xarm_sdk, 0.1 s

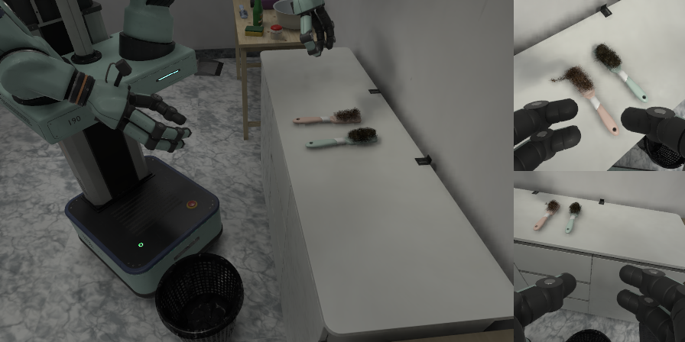R 512 -97 962, 53 63 -57, 78 -62 4, 47, tips 0 -38 176, 15 32 177, -15 32 177. L 557 403 967, 49 -4 -87, 19 -97 15, 42, tips 0 34 161, 15 -30 160, -15 -30 160. Camera 1016 -445 1394, -46 56 -69, 77 64 0
right.set_servo_cartesian([512.1, -97.0, 962.4, 176.1, -55.3, 54.9])
right.set_gripper_position(261)
right.move_thumb(0.0, -37.7, 175.8)
right.move_index(15.2, 31.6, 176.9)
right.move_middle(-15.2, 31.6, 176.9)
left.set_servo_cartesian([557.4, 402.7, 967.4, 170.3, -27.7, 15.8])
left.set_gripper_position(232)
left.move_thumb(0.0, 33.7, 161.1)
left.move_index(15.2, -30.4, 160.3)
left.move_middle(-15.2, -30.4, 160.3)

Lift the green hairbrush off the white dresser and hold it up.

right.set_servo_cartesian([512.2, -97.1, 962.3, 176.2, -55.4, 54.9])
right.set_gripper_position(277)
right.move_thumb(0.0, -37.4, 176.3)
right.move_index(15.2, 35.6, 177.9)
right.move_middle(-15.2, 35.6, 177.9)
left.set_servo_cartesian([574.1, 390.0, 953.9, 171.0, -23.7, 20.5])
left.set_gripper_position(247)
left.move_thumb(0.0, 34.7, 159.1)
left.move_index(15.2, -30.8, 159.4)
left.move_middle(-15.2, -30.8, 159.4)
